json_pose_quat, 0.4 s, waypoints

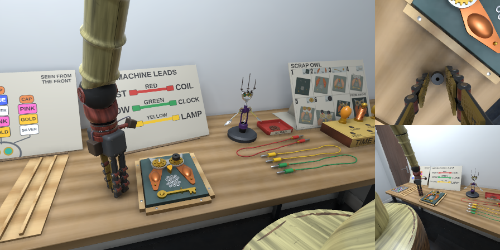R 591 113 21, 0 -1 -100, -93 -37 0, 33. Base. Camera 63 215 463, 75 -49 -45, -54 -84 1
{"arm": {"position": [0.591, 0.113, 0.021], "rotation": [0.004, 0.828, -0.561, 0.002], "gripper": 0.033}, "base": [0.000, 0.000, 0.000]}

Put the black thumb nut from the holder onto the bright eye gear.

{"arm": {"gripper": 0.016}}
